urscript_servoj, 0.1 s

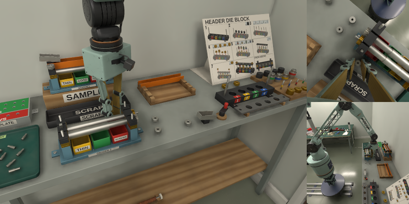R joints -7 46 102 0 32 -23, 814 91 30, 0 0 -100, -50 86 0, 23. Torso joints 147. Base. Camera 235 219 472, 75 -36 -56, -42 -91 3
servoj([-0.1167, 0.8067, 1.7727, -0.0022, 0.5619, -0.4071])
rq_move(221)
set_torso([0.147])
set_base([0.000, 0.000, 0.0000])

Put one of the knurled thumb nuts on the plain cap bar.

servoj([-0.1168, 0.7857, 1.7742, -0.0026, 0.5797, -0.4067])
rq_move(233)
